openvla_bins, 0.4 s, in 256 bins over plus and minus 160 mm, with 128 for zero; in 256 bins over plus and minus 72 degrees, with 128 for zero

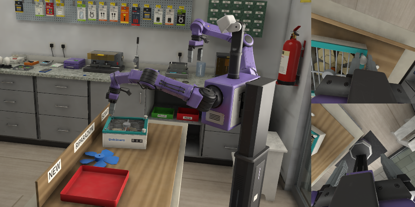R 251 -282 2012, -5 95 31, 66 -20 73, 94. L -267 48 1906, -18 94 30, 1 -31 95, 20. Base. Camera 787, 5 -95 -31

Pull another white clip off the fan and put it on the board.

128 128 128 128 128 128 255 175 124 158 128 130 122 1 128 128 128
